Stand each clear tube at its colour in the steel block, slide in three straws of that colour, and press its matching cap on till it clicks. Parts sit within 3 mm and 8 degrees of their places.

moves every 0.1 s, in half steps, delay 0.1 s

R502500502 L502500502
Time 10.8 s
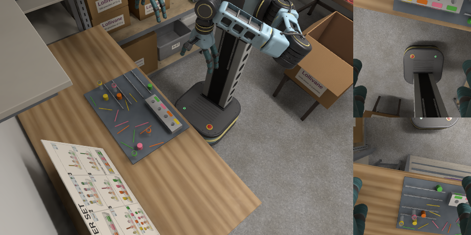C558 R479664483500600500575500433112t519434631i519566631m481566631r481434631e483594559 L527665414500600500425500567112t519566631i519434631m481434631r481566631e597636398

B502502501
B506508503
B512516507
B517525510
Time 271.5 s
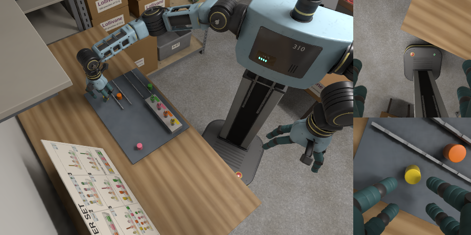C558 R424727416501600501592500462035t519474631i519526631m481526631r481474631e486659459 L583649314500600500412500548112t519566631i519434631m481434631r481566631e655620314

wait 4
R506496502
hold
hold
hold
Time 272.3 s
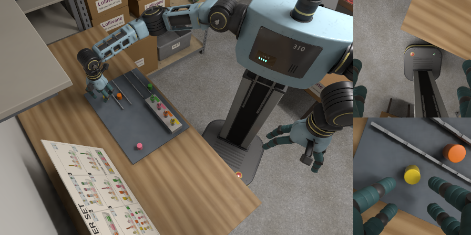C558 R424727416500600501592500462036t519474631i519526631m481527631r481473631e486658459 L583649314500600500412500548112t519566631i519434631m481434631r481566631e655620314

R502512500
R502524500498500502500
R502532498
R502530500
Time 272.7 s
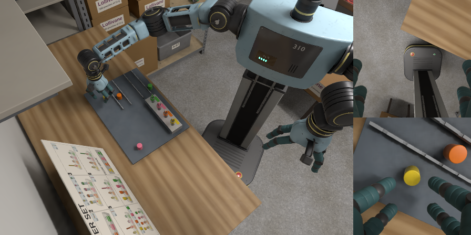C558 R424730416500600500592500462036t519474631i519526631m481527631r481473631e487660458 L583649314500600500412500548112t519566631i519434631m481434631r481566631e655620314

R502522500
R504516502
hold
hold
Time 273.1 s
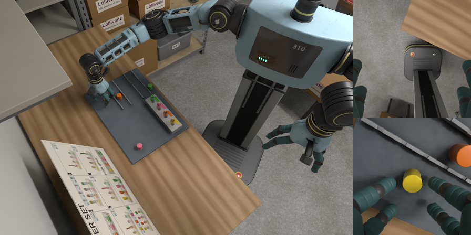C558 R424734416500600500592500462036t519474631i519526631m481527631r481473631e487662457 L583649314500600500412500548112t519566631i519434631m481434631r481566631e655620314

hold
hold
Rt500504500i500495500m500495500r500505500
hold
Rt500504500i500495500m500495500r500505500
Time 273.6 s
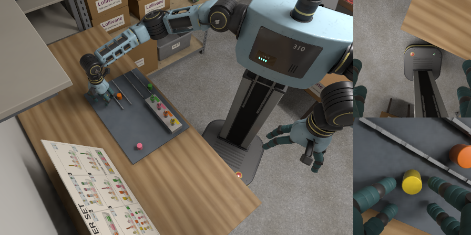C558 R424734416500600500592500462031t519476631i519524631m481524631r481476631e487662458 L583649314500600500412500548112t519566631i519434631m481434631r481566631e655620314

Rt500504500i500495500m500495500r500505500
Rt500504500i500495500m500495500r500505500
Rt500504500i500495500m500495500r500505500
Rt500504500i500495500m500495500r500505500
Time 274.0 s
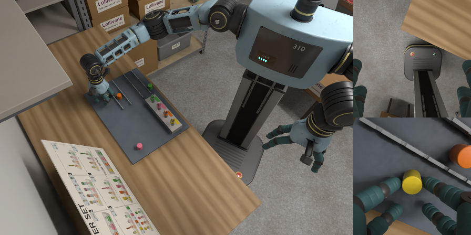C558 R424734416500600500592500462021t519481631i519518631m481519631r481481631e487662458 L583649314500600500412500548112t519566631i519434631m481434631r481566631e655620314

Rt500504500i500495500m500495500r500505500
Rt500499500i500499500m500495500r500505500
Rm500495500r500505500
Ri500500499m500495500r500505500
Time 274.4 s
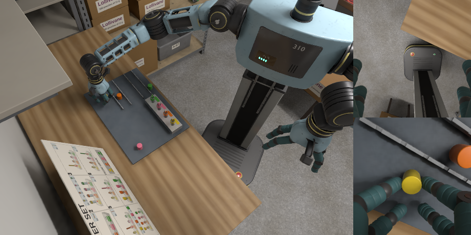C558 R424734416500600500592500462020t519481631i519517632m481513631r481487631e487662458 L583649314500600500412500548112t519566631i519434631m481434631r481566631e655620314

Rm500495500r500505500
Rm500495500r500505500
Rm500495500r500505500
Rm500495500r500505500
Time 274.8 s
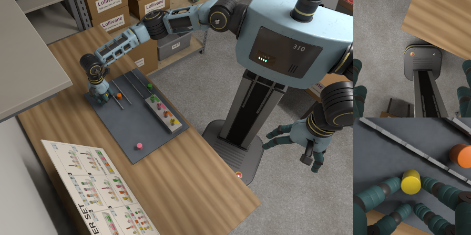C558 R424734416500600500592500462021t519480631i519517631m481508631r481492631e487662458 L583649314500600500412500548112t519566631i519434631m481434631r481566631e655620314

Rt500504499i500493498m500494497r500506497
Rt500510497i500485495m500487493r500513493
Rt500514495i500479491m500481489r500518489
R502496502i500481492m500482490
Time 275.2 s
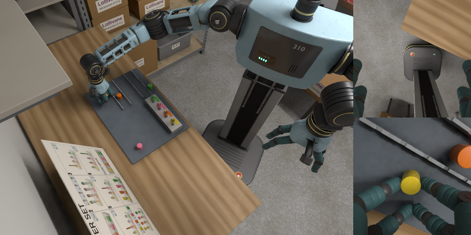C558 R424734416500600500592500462016t519482630i519515631m481506630r481495630e487662458 L583649314500600500412500548112t519566631i519434631m481434631r481566631e655620314

R502492502
R502476500502502500500
R506456500
R522434494500500500500
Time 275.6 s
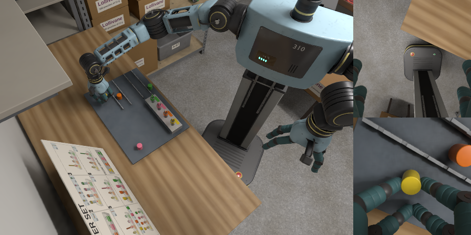C558 R424731416500600500592500461016t519483630i519515631m481506630r481495630e487660458 L583649314500600500412500548112t519566631i519434631m481434631r481566631e655620314

R550418483500496500500e499450546
R586416467500490498500e505446554
R619422453500486498500e513466552
R641436442500482498500
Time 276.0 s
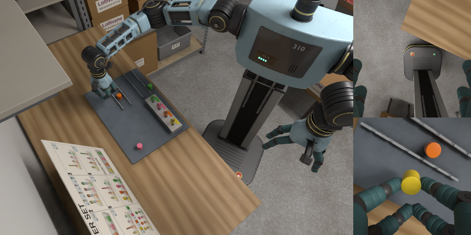C558 R435718411499600500594501465016t519483630i519515631m481506630r481495630e487652467 L583649315500600500412500548112t519566631i519434631m481434631r481566631e655620314

R653448440500482498500
R657460438500482498500
R659470438500482496500
R661478438500482496500
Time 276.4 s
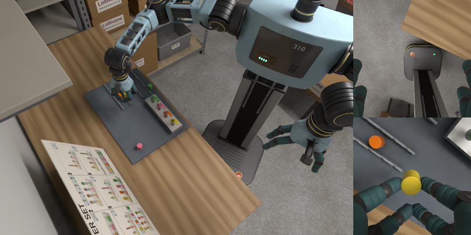C558 R460711401498600501597502475016t519483630i519515631m481506630r481495630e490654471 L583649314500600500412500548112t519566631i519434631m481434631r481566631e655620314

R663484434498482496500
R655490438498482496500
R641494448498486496500
R629500454500486496500
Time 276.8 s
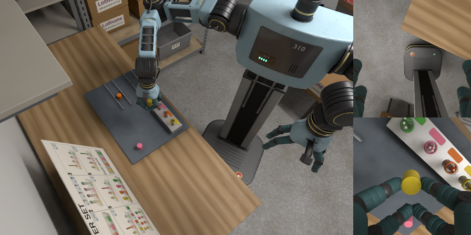C558 R485709390499600501599501485016t519483630i519515631m481506630r481495630e486648466 L583649314500600500412500548112t519566631i519434631m481434631r481566631e655620314

R633506450498484496500
R623510449498484498500
R602510457498486498500
R570510469498490500500
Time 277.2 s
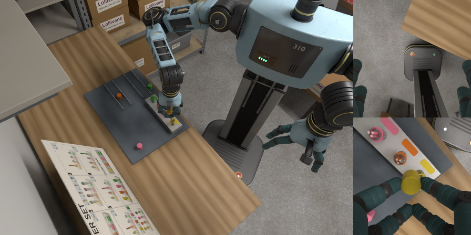C558 R505710382500600501600500493016t519483630i519515631m481506630r481495630e488664456 L583649314500600500412500548112t519566631i519434631m481434631r481566631e655620314

R540510484
R520508494
hold
R502502502500500498500
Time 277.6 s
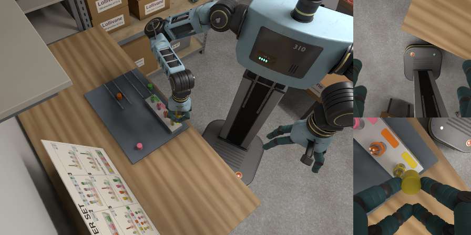C558 R510712380500600500600500495016t519483630i519515631m481506630r481495630e489668453 L583649314500600500412500548112t519566631i519434631m481434631r481566631e655620314

hold
hold
hold
hold
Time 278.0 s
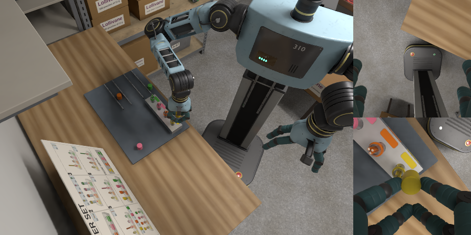C558 R510712380500600500600500495016t519483630i519515631m481506630r481495630e489668453 L583649314500600500412500548112t519566631i519434631m481434631r481566631e655620314

hold
hold
hold
R500500502
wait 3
R498500500500500506500
R494504498500500510500
R488508496500500518500
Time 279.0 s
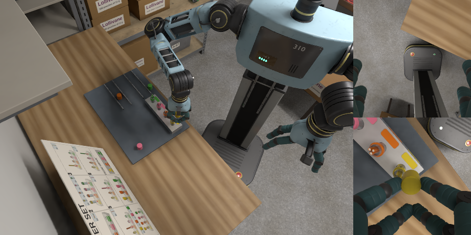C558 R509712380499600500600501495016t519483630i519515631m481506630r481495630e489668452 L583649314500600500412500548112t519566631i519434631m481434631r481566631e655620314

R484510494502500522500
R484508494502500522500
R490506496502500516500
R496504498500500510500
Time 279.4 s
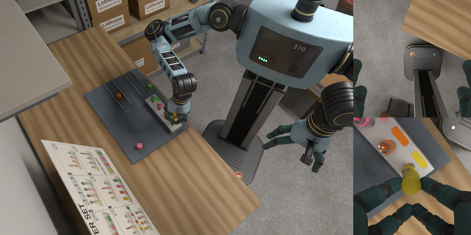C558 R506714379488599502599512495016t519483630i519515631m481506630r481495630e489669450 L583649314500600500412500548112t519566631i519434631m481434631r481566631e655620314

hold
R500500502
hold
hold
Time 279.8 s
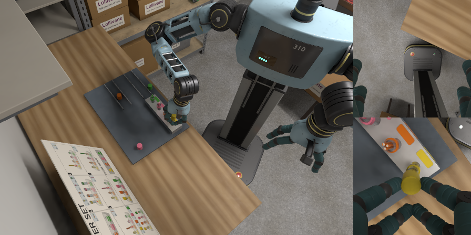C558 R506715379485599502599515495016t519483630i519515631m481506630r481495630e489670450 L583649314500600500412500548112t519566631i519434631m481434631r481566631e655620314

R502502502
R502506502500500502500
R502510502500500504500
R502512500
R504512500500500504500
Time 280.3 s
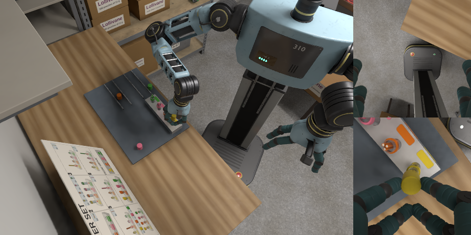C558 R506716379484599502599516495016t519483630i519515631m481506630r481495630e490670450 L583649314500600500412500548112t519566631i519434631m481434631r481566631e655620314

R506512502
R506510502
hold
R502504502
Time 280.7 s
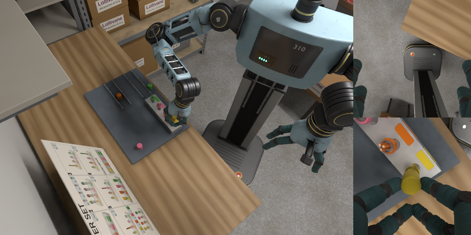C558 R506718379482598502598518495016t519483630i519515631m481506630r481495630e490671449 L583649314500600500412500548112t519566631i519434631m481434631r481566631e655620314

R502504502t500511496i500480491
R500504502
R498502500
R496500500
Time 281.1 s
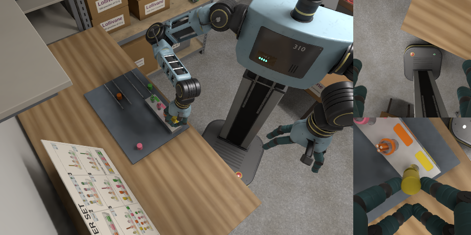C558 R506719379482598502598518495016t519483630i519515631m481506630r481495630e490671450 L583649314500600500412500548112t519566631i519434631m481434631r481566631e655620314

hold
R498500502
R498502502500500496500
R498502502500500490500
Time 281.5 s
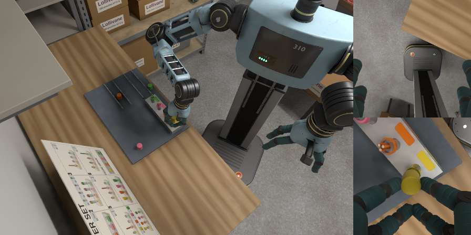C558 R505719379482598502598518495016t519483630i519515631m481506630r481495630e490671450 L583649314500600500412500548112t519566631i519434631m481434631r481566631e655620314

R496502502498500480500
R496502502498500476500
R496504502498500474500
R498504502500500478500
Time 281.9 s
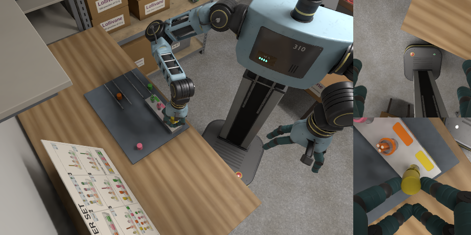C558 R505720379493600501600507495016t519483630i519515631m481506630r481495630e489669452 L583649314500600500412500548112t519566631i519434631m481434631r481566631e655620314

R498502502
hold
hold
hold
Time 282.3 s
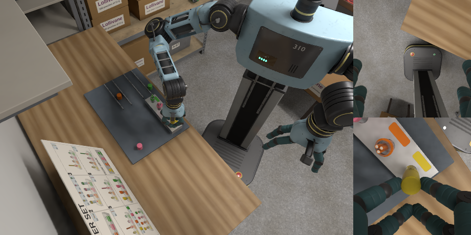C558 R504720379501600501600499495016t519483630i519515631m481506630r481495630e489668453 L583649314500600500412500548112t519566631i519434631m481434631r481566631e655620314

Rt500509497i500484493m500486493r500513493
Rt500503499i500494498m500495498r500505498
Rt500499500i500501500m500501500r500499500
Rt500497500i500503500m500503500r500497500
Rt500495500i500505500m500505500r500495500
Rt500493500i500507500m500514500r500486500
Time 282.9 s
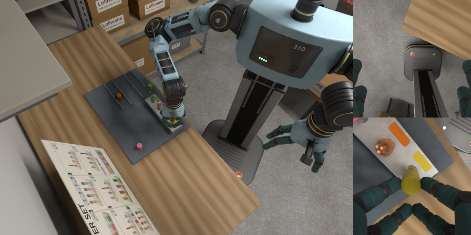C558 R504720379501600501600499495021t519480630i519517631m481508631r481492630e489668453 L583649314500600500412500548112t519566631i519434631m481434631r481566631e655620314

Ri500505500
Rt500500501m500511500r500489500
Rr500494500
hold
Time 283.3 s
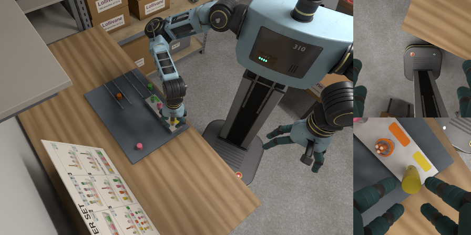C558 R504720379501600501600499495031t519475631i519523631m481520631r481480631e489668453 L583649314500600500412500548112t519566631i519434631m481434631r481566631e655620314

R502496502
R502492502
R502488502
R500482500
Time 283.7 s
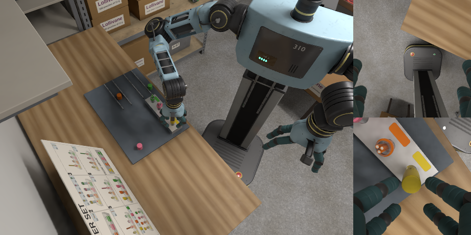C558 R504719379501600501600499495029t519477631i519523631m481522631r481478631e489668453 L583649314500600500412500548112t519566631i519434631m481434631r481566631e655620314

R500478502
R500480502
R500484502
hold
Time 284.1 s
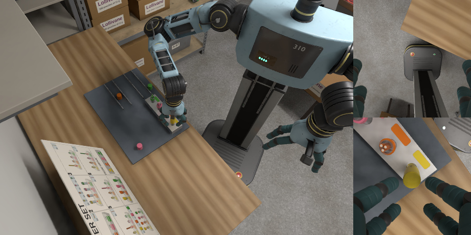C558 R504716379501600501600499495029t519477631i519523631m481522631r481478631e488667453 L583649314500600500412500548112t519566631i519434631m481434631r481566631e655620314

hold
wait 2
Rt500506499i500496500m500496500r500504500
Rt500506499
Rt500505500i500496500m500496500
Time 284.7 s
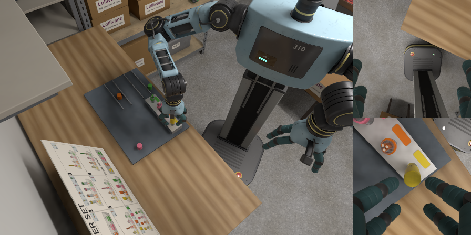C558 R504716379501600501600499495025t519480631i519521631m481521631r481479631e488667453 L583649314500600500412500548112t519566631i519434631m481434631r481566631e655620314

Rt500504500i500496500m500496500r500504500
Rt500504500i500496500m500496500r500504500
Rt500505500i500496500m500496500
Rt500504500i500496500m500496500r500504500
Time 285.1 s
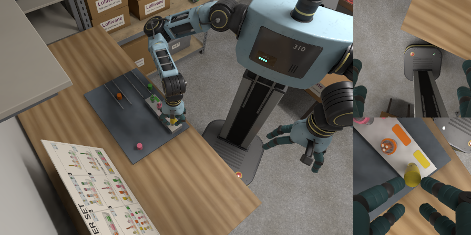C558 R504716379501600501600499495014t519486631i519516631m481516631r481484631e488667453 L583649314500600500412500548112t519566631i519434631m481434631r481566631e655620314

Rt500504500i500496500m500496500r500504500
Rt500504500i500496500m500496500r500504500
Rt500504500i500496500m500496500r500504500
Rt500504500i500496500m500496500r500504500
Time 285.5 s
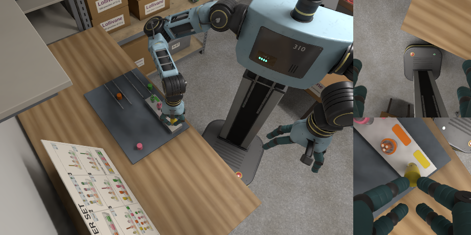C558 R504716379501600501600499495005t519491631i519512631m481511631r481488631e488667453 L583649314500600500412500548112t519566631i519434631m481434631r481566631e655620314

Rt500504500i500496500m500496500r500504500
Rt500504500i500501500m500496500r500504500
Rm500501500r500504500
Ri500502500r500504500
Rt500501499i500496499m500497499r500502499
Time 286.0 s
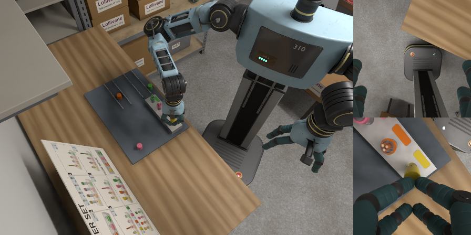C558 R504716379501600501600499495000t519496631i519511631m481509631r481494631e488667453 L583649314500600500412500548112t519566631i519434631m481434631r481566631e655620314

Rt500504498i500491497m500491497r500506497
R502500500t500507497i500486495m500486495r500510495
Rt500505497i500490496m500490496r500508496
R502502502t500502500i500496499m500496499r500502499
R502504502i500497499m500497499
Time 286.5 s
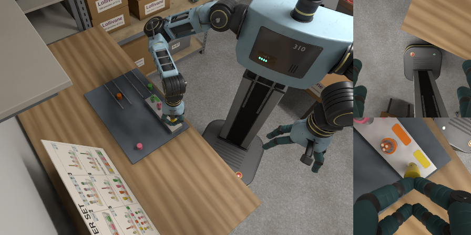C558 R504716379501600501600499495000t519496630i519508630m481506630r481494630e488667453 L583649314500600500412500548112t519566631i519434631m481434631r481566631e655620314

R502506502
R502506502
R502506502t500502498m500496498
R502508502t500503498i500494498m500495498r500505498
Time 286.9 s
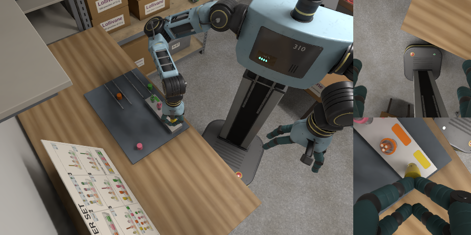C558 R504717379501600501600499495000t519496631i519509631m481506631r481493630e488667453 L583649314500600500412500548112t519566631i519434631m481434631r481566631e655620314

R502510502t500506497i500489495m500490495r500510495
R502510502t500508496i500487494m500488494r500512494
Rt500508497m500488494
R500506502
